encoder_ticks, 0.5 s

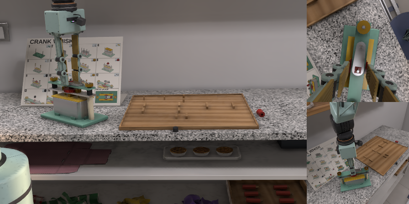R joints 57 14 128 0 39 108, 313 -442 161, 0 0 -100, -26 97 0, 42. Torso joints 49. Base. Camera -1131 209 492, 79 -55 -27, -58 -81 -3
2699,2202,3502,2046,2490,3275,42,49,0,0,2048

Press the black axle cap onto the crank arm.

2777,2158,3464,2048,2567,3298,42,49,0,0,2048
